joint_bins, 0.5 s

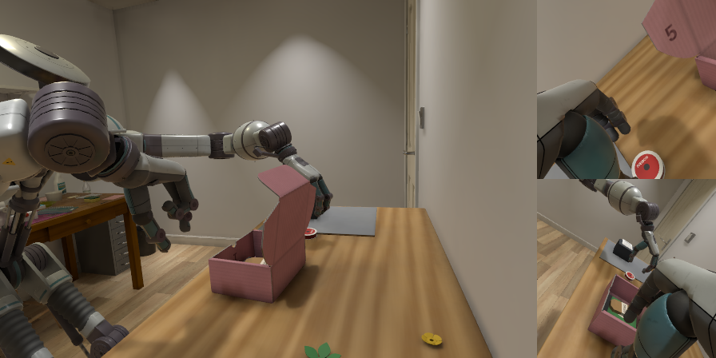R joints 112 67 -71 102 128 -65 -54, 688 -250 180, 5 26 -96, 13 96 26, 21, tips 21 29 154, 23 87 155, 9 55 93. L joints 113 58 -78 103 67 -63 30, 810 261 91, 1 2 -100, -95 31 0, 65, tips 21 -15 153, 30 -101 154, 6 -100 154. Torso joints 363. Base. Camera 1033 -727 351, -32 93 -16, 95 32 -6

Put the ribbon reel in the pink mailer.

128 128 128 128 128 128 128 45 128 128 128 128 128 128 128 128 128 112 125 124 125 113 142 131 139 128 128 128 128 128 128 128 128 128 128 128 128 128
